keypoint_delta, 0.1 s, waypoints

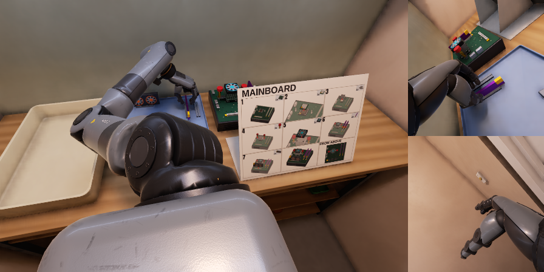R 511 174 -279, 66 4 75, 75 -8 -65, 96, tips 17 -13 122, 29 106 123, 6 107 125, -18 107 121. L -74 517 649, -1 100 0, -99 -1 -16, 22, tips 16 -27 123, 25 -66 125, 6 -66 124, -13 -40 67. Head 79 49. Camera 578, 0 75 66, 100 0 0

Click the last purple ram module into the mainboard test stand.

R499500501503500499501500497 L501512500503500500492501500t501496500i500502500m500502500r500499499 E499500
